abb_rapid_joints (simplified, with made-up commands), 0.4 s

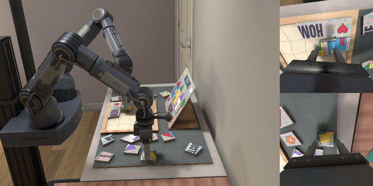R joints 17 40 -2 82 -22 53 -6, 518 -379 46, 0 0 -100, 0 -100 0, 66. L joints -6 47 28 104 -49 54 -127, 421 29 56, 0 0 -100, 19 98 0, 52. Torso joints 506. Base. Camera 535 -1330 697, -3 92 -39, 100 1 -6
T_ROB_R: MoveAbsJ [17.5,40.0,-2.1,82.4,-22.0,52.7,-6.2], v10, fine, tool0;
T_ROB_R: g_MoveTo 66.2;
T_ROB_L: MoveAbsJ [-5.6,47.1,27.8,104.2,-48.8,54.5,-127.1], v10, fine, tool0;
T_ROB_L: g_MoveTo 51.9;
Set_torso [506.1];
Set_base [0.0,0.0,0.0];

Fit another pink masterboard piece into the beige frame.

T_ROB_L: MoveAbsJ [-5.7,48.2,26.6,105.0,-50.3,52.7,-125.8], v40, fine, tool0;
T_ROB_L: g_MoveTo 49.2;
Set_base [0.1,0.0,0.0];
